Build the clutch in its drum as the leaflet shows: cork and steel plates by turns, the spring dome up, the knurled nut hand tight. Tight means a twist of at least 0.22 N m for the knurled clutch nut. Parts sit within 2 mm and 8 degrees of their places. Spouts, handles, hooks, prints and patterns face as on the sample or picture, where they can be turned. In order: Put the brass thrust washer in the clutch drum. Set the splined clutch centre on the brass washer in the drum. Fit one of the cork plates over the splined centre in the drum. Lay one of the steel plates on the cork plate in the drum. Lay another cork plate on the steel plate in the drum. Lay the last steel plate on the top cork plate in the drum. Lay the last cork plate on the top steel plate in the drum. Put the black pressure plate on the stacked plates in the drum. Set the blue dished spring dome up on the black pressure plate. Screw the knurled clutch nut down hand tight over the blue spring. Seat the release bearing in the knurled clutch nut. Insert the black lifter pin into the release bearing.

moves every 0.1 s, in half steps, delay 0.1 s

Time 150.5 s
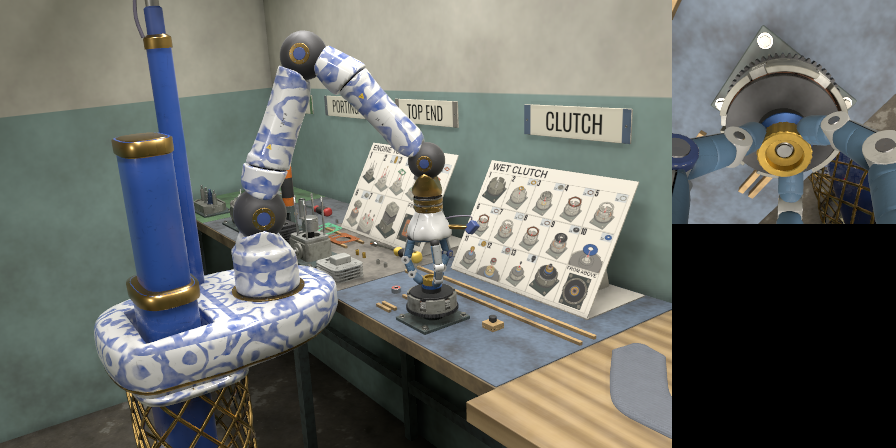C516 R540620572500600500419500441027t500479645i521506645m484515645e482501586

R499498498500516500500
R499498498500514500500i464492478m524472478
R499496498500514500500
R499496498500514500500
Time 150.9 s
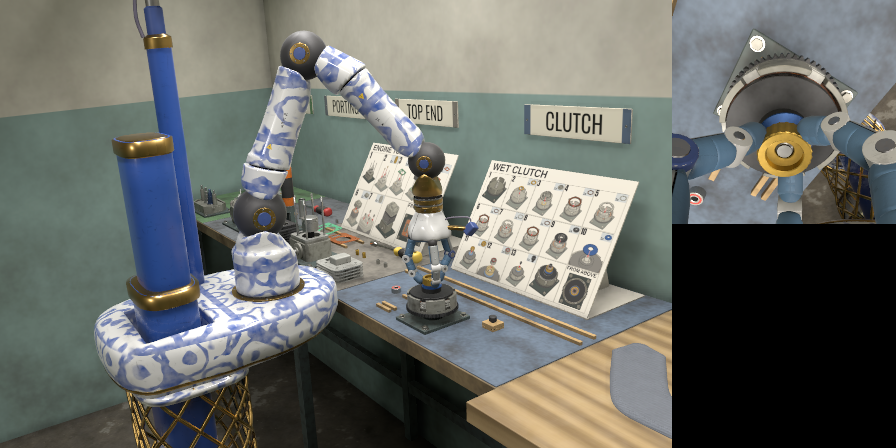C516 R540619572500600500413500451027t500478645i521507645m484514645e482502586

R500500500500496500500i464493478m524471478
hold
Ri463493478m524470477
hold
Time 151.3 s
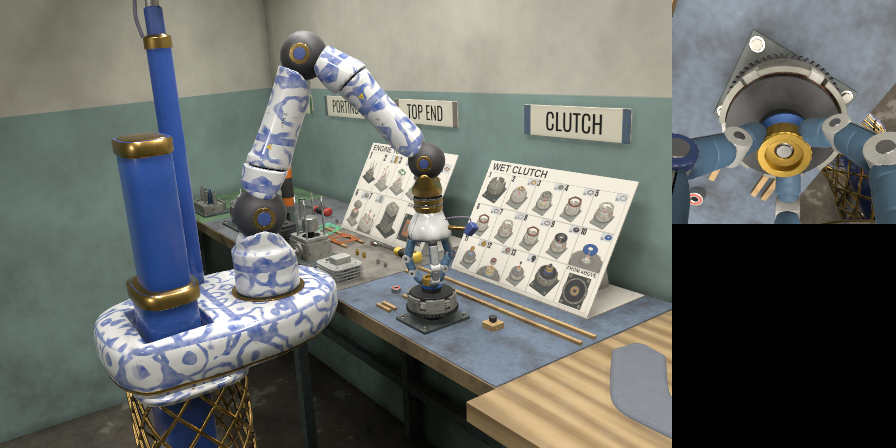C516 R540620572500600500415500447027t500478645i520509645m482512645e482502586

hold
Rt500517492i475492487m519481486
Rt500504499i494498498m505495498
Rt500499500i501500500m500501500
Rt500499500i501501500m499501500
Rt500499500i501501500m499500500
Rt500498500i501501500m498500500
Rt500494500i504504500m494502500
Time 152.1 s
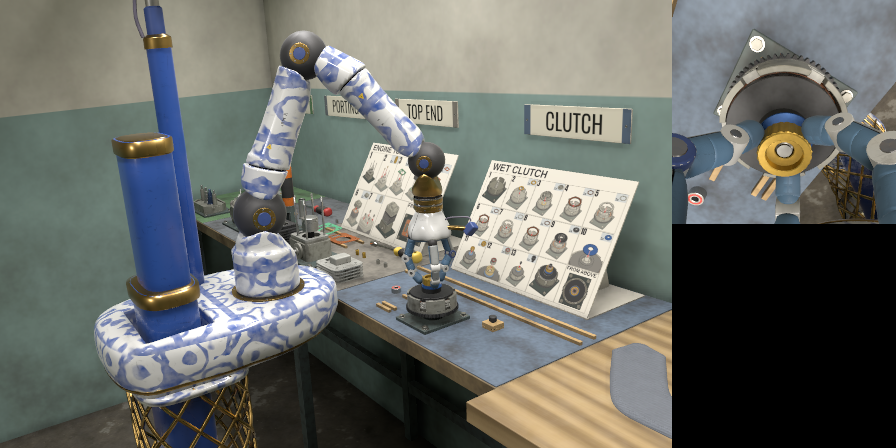C516 R540620572500600500415500448033t500476646i523510646m480514646e482502586

Rt500492500i505506500m492502500
Rt500495500
hold
R500498500m499500500
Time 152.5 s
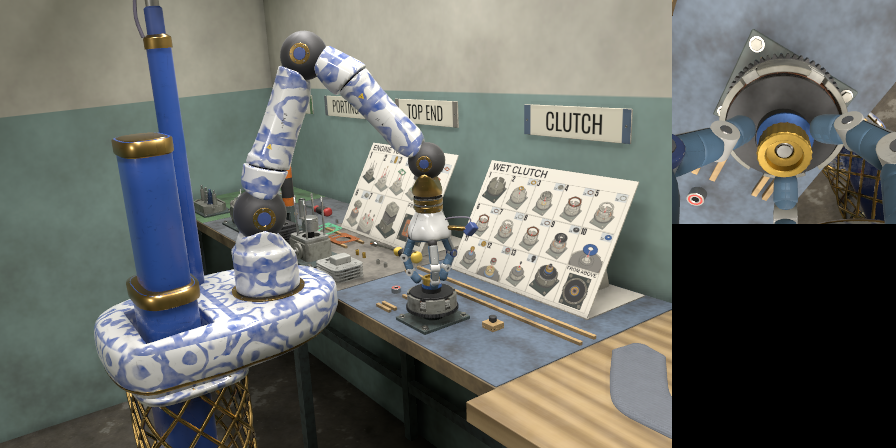C516 R540620572500600500415500448047t500469646i527515646m473516646e482502586

R500494500
R500486500i500500501
R500474500
R499464502t500503500i497499500m502498500
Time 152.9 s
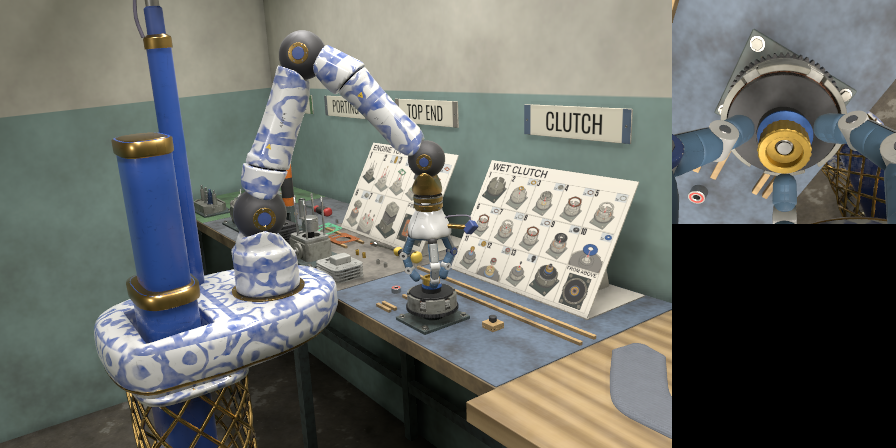C516 R540617572500600500415500448047t500469646i528515647m473516646e480501586

R496464509t500504501i495498500m503498501
R493474519500496500500i495498500m503498501
R489486534500494500500t500504500i496498500m504498500
R483496550500492500500t500505498i495497498m505497498
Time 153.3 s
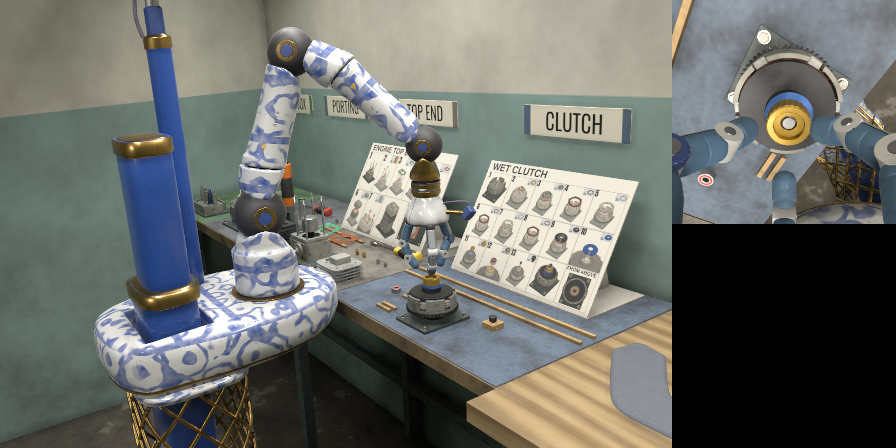C516 R538611575501600500415501447039t500473647i524514647m475514647e474499585

R478500564500490500500t500501500i499500500m501499500
R476504571501488502500t500503499i496498499m504498499
R475514573501486502500t500507498i491495497m509495497
R473528574500486500500t500499500i501500500m500500501
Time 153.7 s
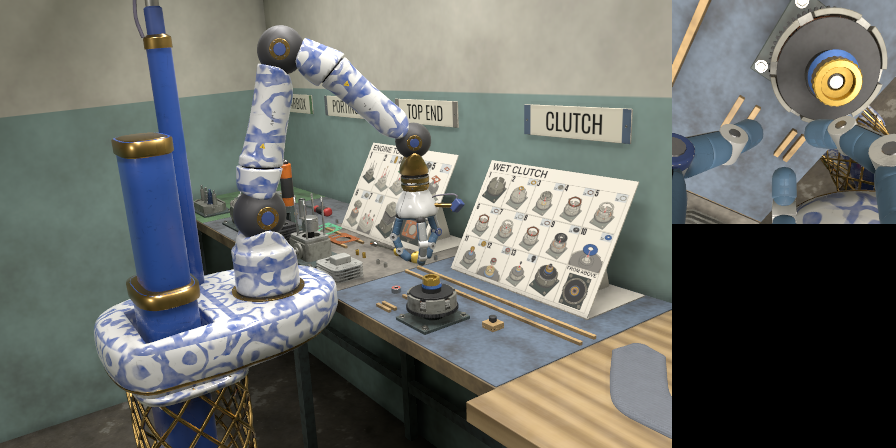C516 R534611589500600500420500440032t500476646i520512646m479512646e470498587

R473544574500486500500t500497501
R473556574502488499500
R474566571502488499500m498501500
R476566563500488500500i501501501
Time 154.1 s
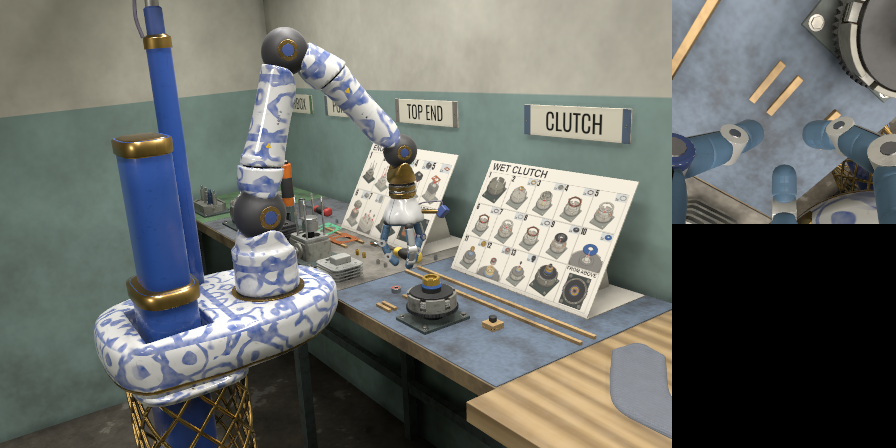C516 R527624607500600500427500431033t500475646i521512646m479512647e475500594

R482556548501492502500
R489540534502494499500
R493522519
R498508507
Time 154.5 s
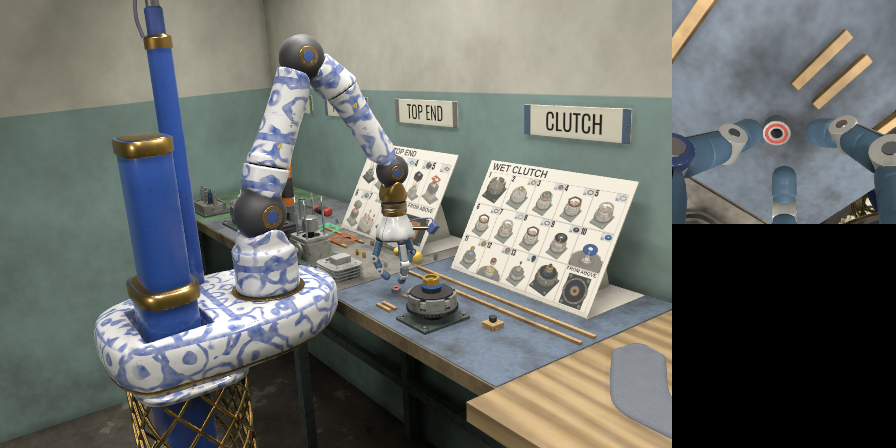C516 R524633615500600499431500428034t500475646i522513647m479512646e481503600

R501502502
hold
hold
R498506499
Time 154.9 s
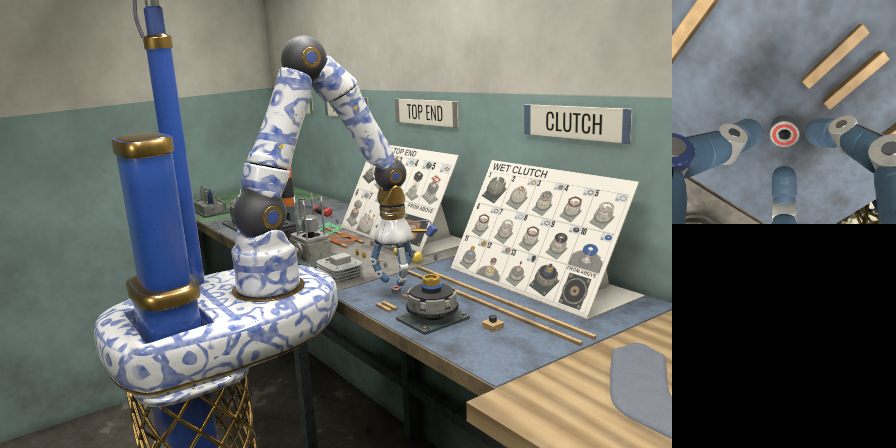C516 R524634615500600500431500428034t500475646i522513647m479512646e481503601

R498514499
R498520501
R498520501
R500518500
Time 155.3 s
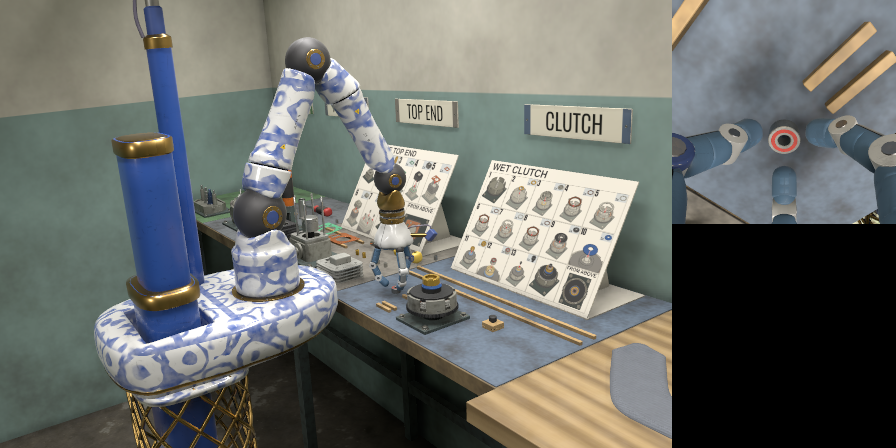C516 R523637615500600500431500428034t500475646i522513647m479512646e484505602

R500514500
hold
hold
Rt500502500i498498500m502499500
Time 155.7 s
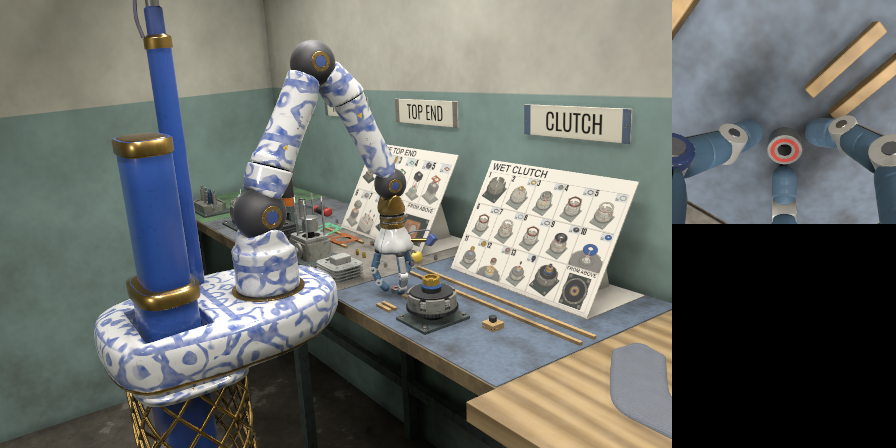C516 R524639615500600500431500428034t500475646i522513647m479512646e485506603

Rt500508500i493496500m506496500
Rt500501500i498499499m501499500
Rt500505498i493496497m507496497
Rt500503500i497498500m503498500
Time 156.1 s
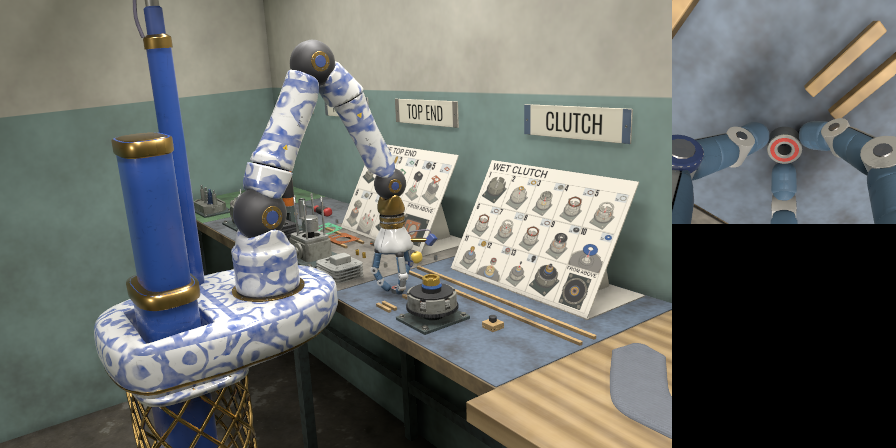C516 R524639615500600500431500428023t500480646i516510645m484509645e485506603

hold
Rt500498501i501501501m498501501
Rt500502498i495497497m505497497
Rt500507496i489494494m510494494
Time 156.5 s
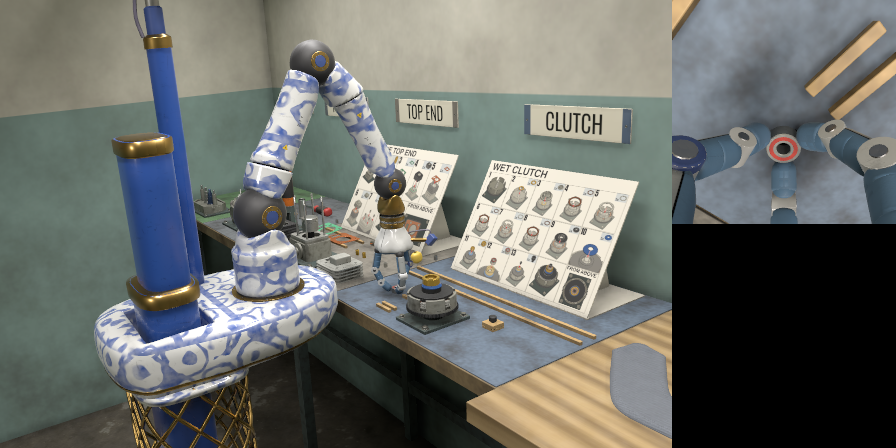C516 R524639615500600500431500428022t500480646i516509646m484509646e485506603

Rt500510495i487493493m513493493
hold
Ri489494494
hold
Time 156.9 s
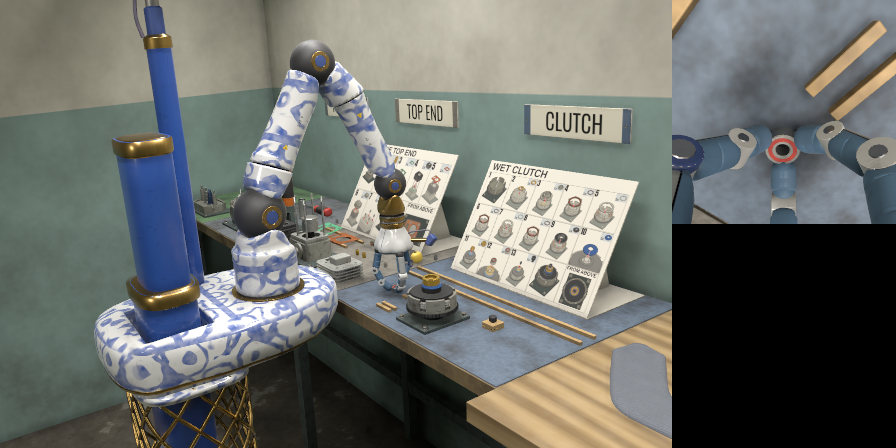C516 R524639615500600500431500428018t500482645i514508645m485508645e485506603

hold
R500498500
R500492500
R499476498
R501460496
R506442484
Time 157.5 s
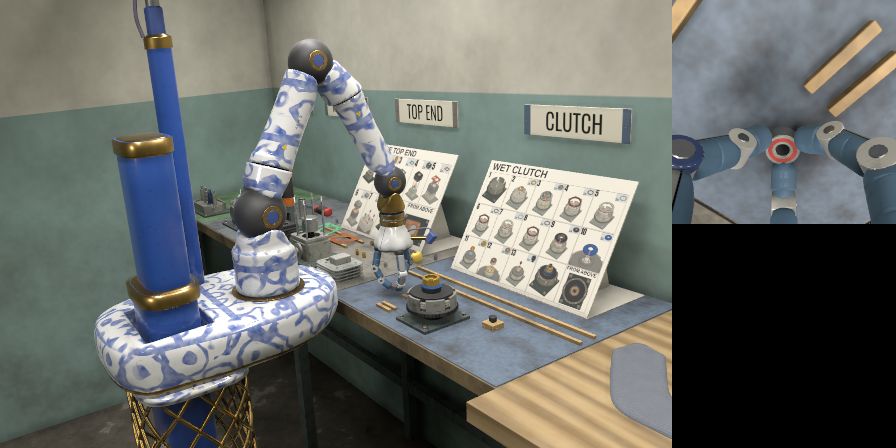C516 R523636615500600500431500428018t500482645i514508645m485508645e481504601

R511428472
R517422456
R523424442
R526436430
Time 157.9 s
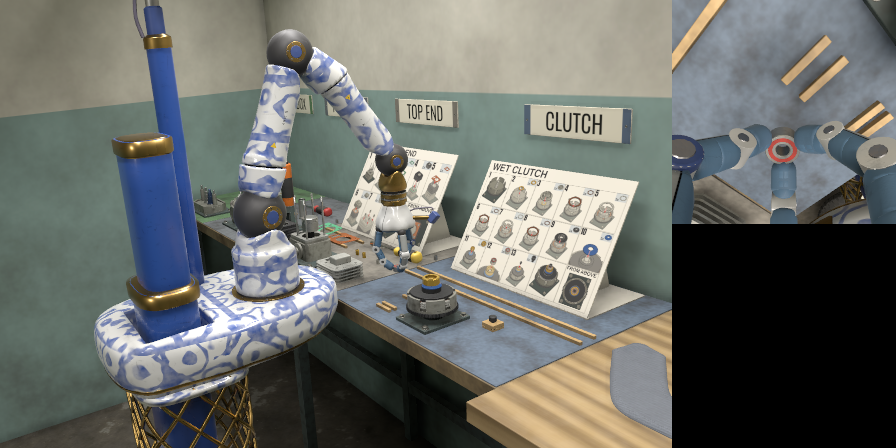C516 R526620608501600500431501428018t500482645i514508645m485508645e471499591

R527448424
R528466422499500502500
R528484422
R528496422
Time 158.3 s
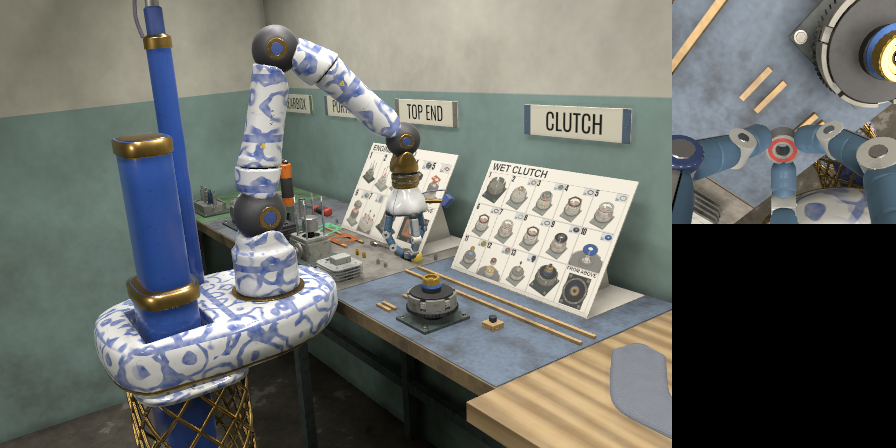C516 R532610591500600500431500428018t500482645i514508645m485508645e469498586

R527498426
R523502433
R519508443
R514512461
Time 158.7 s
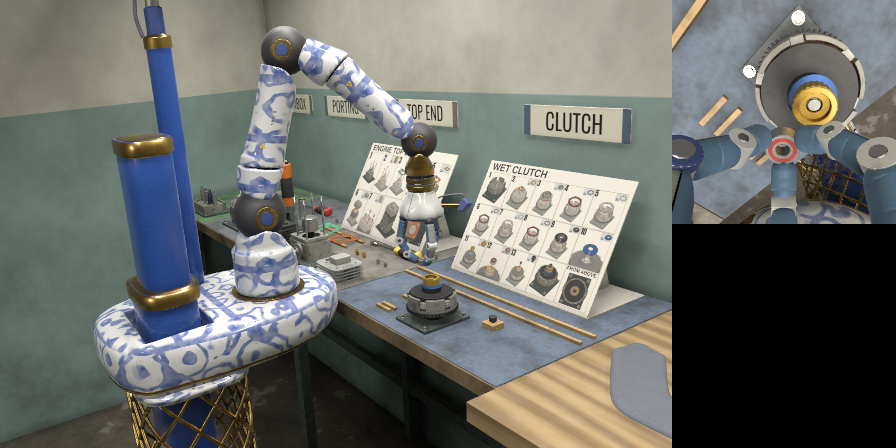C516 R538611576500600500431500428018t500482645i514508645m485508645e475499585

R508514477
R504512491
R501506496
R500502500
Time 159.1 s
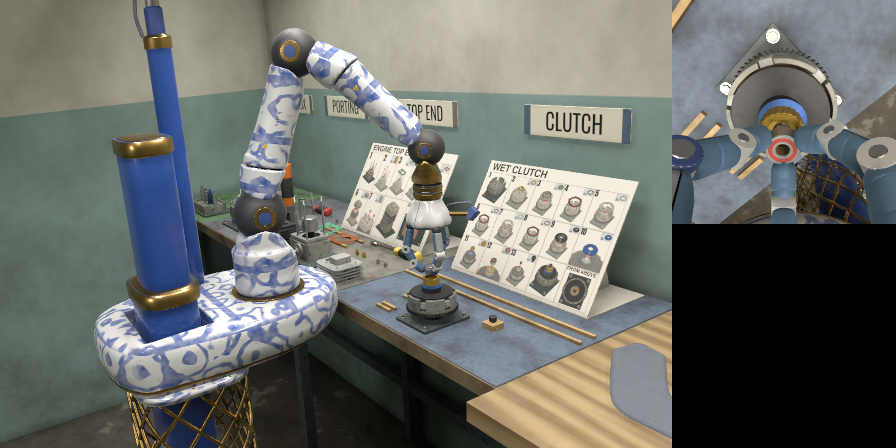C516 R540613571500600500431500428018t500482645i514508645m485508645e478500585

hold
hold
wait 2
R500500500
R501502502
